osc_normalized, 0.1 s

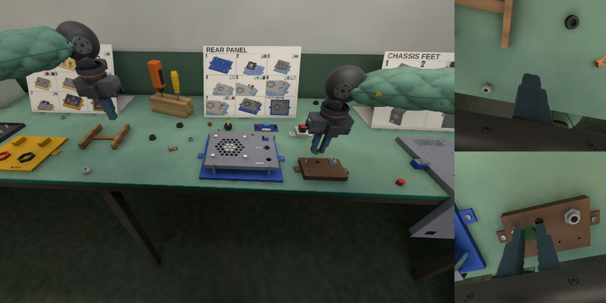R 620 -260 72, 0 0 -100, 0 -100 0, 16. L 659 401 150, 0 0 -100, 0 -100 0, 0. Base. Head 3 41. Camera 144 4 468, 75 4 -66, 5 -100 0

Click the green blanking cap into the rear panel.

[0.049, 0.114, 0.045, 0.000, 0.000, 0.000, 0.99, 0.000, 0.000, 0.000, 0.000, 0.000, 0.000, 1.00, 0.000, 0.000, 0.000, 0.000, 0.000]
